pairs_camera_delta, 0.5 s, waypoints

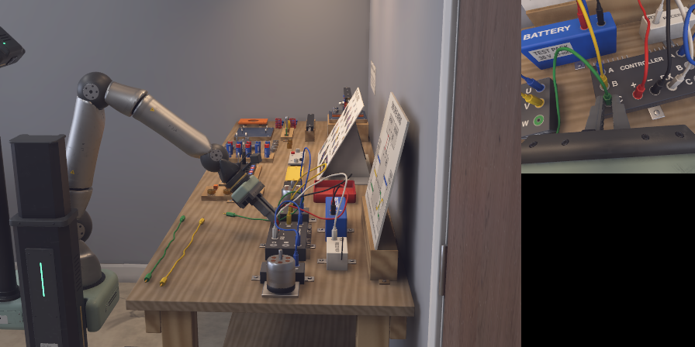R 35 116 1943, 71 70 0, -26 26 -93, 11. Base. Camera 670, -2 -97 -26

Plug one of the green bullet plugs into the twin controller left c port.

position x=+0 y=-2 z=+0 rotation rx=+0.0 ry=+0.0 rz=+0.3 grip=+10 | base forward=+0 left=+0 turn_left=+0.0
